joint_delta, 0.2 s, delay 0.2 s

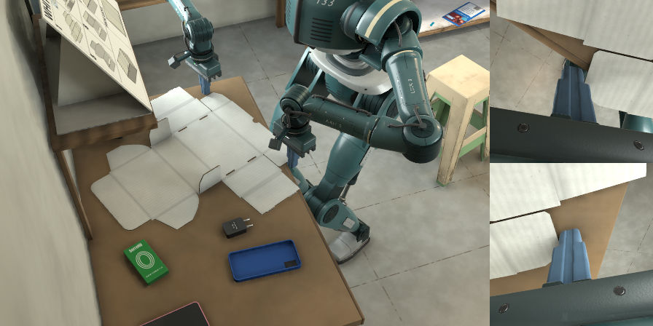R joints 76 52 -87 127 78 -89 74, 347 -179 15, -1 0 -100, 0 -100 0, 0. L joints 73 57 -85 129 76 -88 72, 344 201 12, 1 0 -100, 0 -100 0, 0. Torso joints 330. Base. Camera 1095 977 1184, -41 -54 -74, -78 63 -3

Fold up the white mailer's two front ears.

R513482493499508499517500 L517479488498507498520500 B500500500
